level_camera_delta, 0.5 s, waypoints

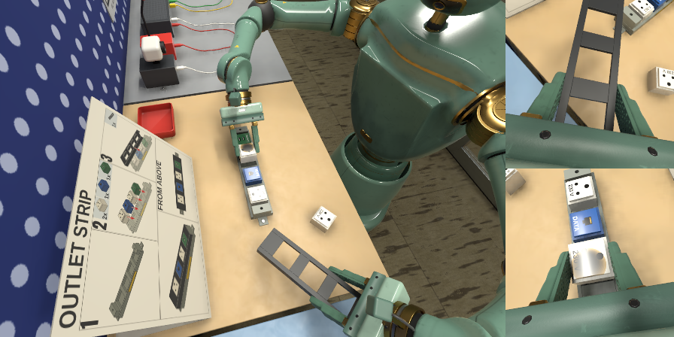R -10 549 416, 16 68 -71, -97 -1 -22, 44. L 145 511 66, -57 67 47, 64 0 77, 57. Base. Camera 611, 1 84 54, 100 -1 0

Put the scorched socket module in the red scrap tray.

R436465534500522500490 L500500500500500500490
